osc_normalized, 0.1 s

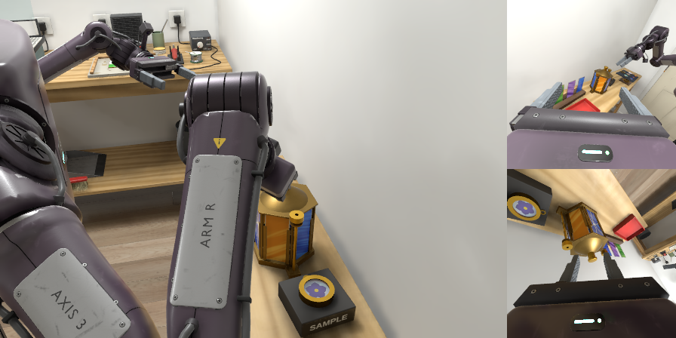R 425 -148 1066, 44 48 -76, -53 82 22, 45. L 428 297 1107, 41 -90 -14, -89 -43 17, 110. Base. Camera 148 -655 1449, 38 76 -52, 89 -45 -1

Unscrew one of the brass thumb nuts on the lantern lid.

[0.023, -0.008, -0.009, -0.046, 0.066, -0.030, 0.18, 0.000, 0.000, 0.000, 0.000, 0.000, 0.000, -1.00, 0.000, 0.000, 0.000]
